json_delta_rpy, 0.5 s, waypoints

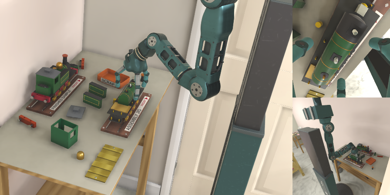R 349 -124 103, 1 0 -100, -100 3 -1, 109, tips 0 -63 153, 54 31 152, -55 32 153. Base. Camera 11 1374 1013, 15 -84 -52, -96 -25 12

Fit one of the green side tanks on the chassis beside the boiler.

{"arm": {"position": {"x": 55.0, "y": 21.0, "z": 46.4}, "rotation": {"roll": 0.6, "pitch": 7.7, "yaw": 29.6}, "grip": 0.75, "thumb": {"thumb_x": 0.0, "thumb_y": -0.9, "thumb_z": 0.0}, "index": {"index_x": 0.2, "index_y": 0.5, "index_z": 0.0}, "middle": {"middle_x": -0.2, "middle_y": 0.4, "middle_z": 0.0}}}
